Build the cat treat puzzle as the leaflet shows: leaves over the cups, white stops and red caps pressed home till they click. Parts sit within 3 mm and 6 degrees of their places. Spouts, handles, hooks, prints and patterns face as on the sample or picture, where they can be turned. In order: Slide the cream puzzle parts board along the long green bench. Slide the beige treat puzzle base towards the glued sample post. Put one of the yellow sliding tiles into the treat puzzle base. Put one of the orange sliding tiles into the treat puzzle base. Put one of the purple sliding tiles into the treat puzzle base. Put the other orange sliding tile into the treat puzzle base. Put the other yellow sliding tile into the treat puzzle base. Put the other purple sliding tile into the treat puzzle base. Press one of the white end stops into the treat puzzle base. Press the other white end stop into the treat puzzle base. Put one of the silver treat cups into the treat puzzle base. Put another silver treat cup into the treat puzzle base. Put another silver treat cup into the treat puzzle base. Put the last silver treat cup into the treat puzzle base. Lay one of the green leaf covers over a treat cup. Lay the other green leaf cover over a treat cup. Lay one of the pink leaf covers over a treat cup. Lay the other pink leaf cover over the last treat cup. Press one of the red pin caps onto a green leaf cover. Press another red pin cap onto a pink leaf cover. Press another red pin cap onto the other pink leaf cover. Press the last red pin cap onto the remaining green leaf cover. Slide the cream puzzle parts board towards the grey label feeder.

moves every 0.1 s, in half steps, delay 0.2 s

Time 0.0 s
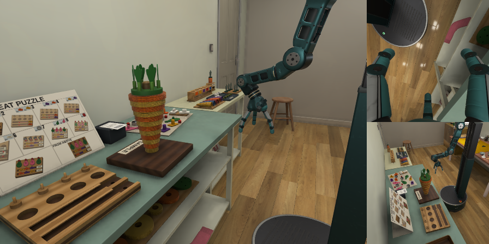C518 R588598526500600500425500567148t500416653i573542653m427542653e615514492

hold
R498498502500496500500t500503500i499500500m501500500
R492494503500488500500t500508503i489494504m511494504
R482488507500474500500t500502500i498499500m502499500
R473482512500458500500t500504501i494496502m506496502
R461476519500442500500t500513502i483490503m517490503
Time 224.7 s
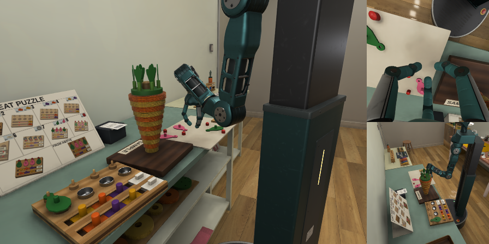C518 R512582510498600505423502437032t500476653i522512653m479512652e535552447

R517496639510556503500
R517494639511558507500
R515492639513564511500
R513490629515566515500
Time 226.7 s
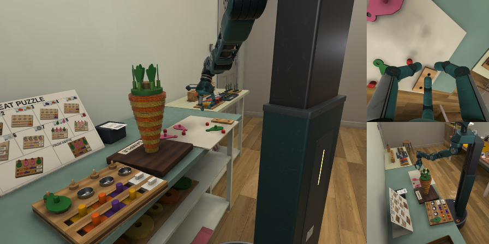C518 R529580571501597523563482576032t500476653i522512653m479512652e542515505

R522508446477570512500
R526508436478568507500
R529508430480568505500
R531510430486570503500
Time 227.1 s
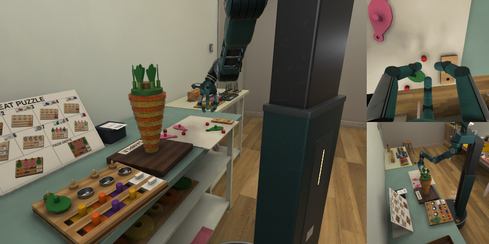C518 R533582560500600507594497535032t500476653i522512653m479512652e547527496

R532514436490570501500
R525536452496556500500
R518554471498540500500
R509554485500522500500
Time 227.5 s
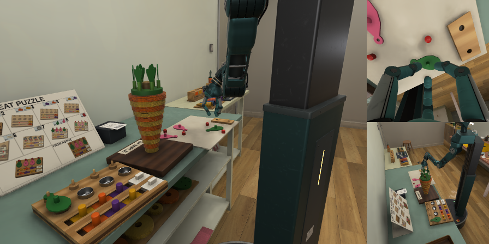C518 R540585547500600500599500489032t500476653i522512653m479512652e550540480

R504540496
R500522500
R500506500
hold
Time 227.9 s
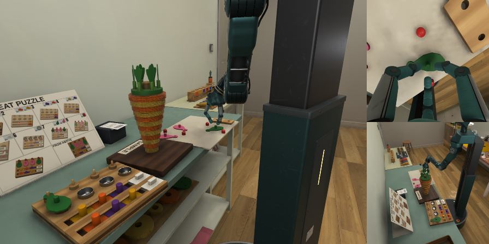C518 R541594545500600500598500480032t500476653i522512653m479512652e550543476

hold
R500510500t500504500i497498500m502499500
R500520498t500506500i495497500m504498500
R500526498t500506500i495497500
R500524500t500506499i495497499m504498500
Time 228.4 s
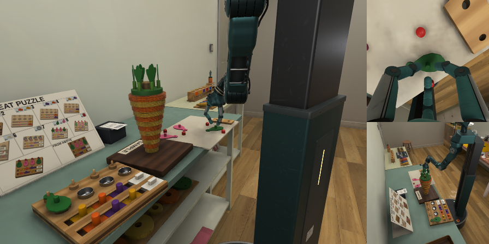C518 R541595545500600500598500480029t500478653i520512653m480512652e550543476

R500516500t500506500i495497500m504498500
R500508500t500505500i495497500m504498500
Rt500505500i495497500m504498500
Rt500506500i495497500m504497500
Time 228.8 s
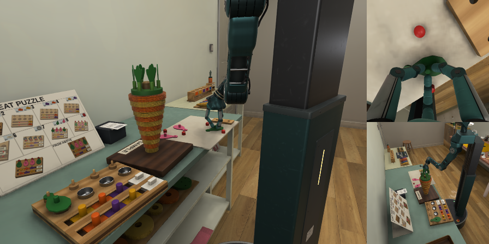C518 R541600545500600500598500480016t500486653i514508653m484509652e550543475

Rt500503500i499499500m504497500
R500498500t500503498i495497497m504498498
R500488500t500506496i491495494m508496495
R500470502i490494494
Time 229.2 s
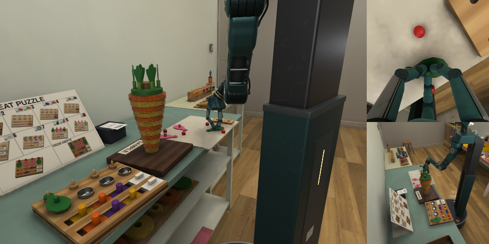C518 R541600545500600500598500480010t500489654i512507654m487508654e550543475

R500442506500494500500i492495495
R499424510500486500500
R496428526500468500500t500506497m508495496
R491448541500450500500t500507496i490494495m509495495
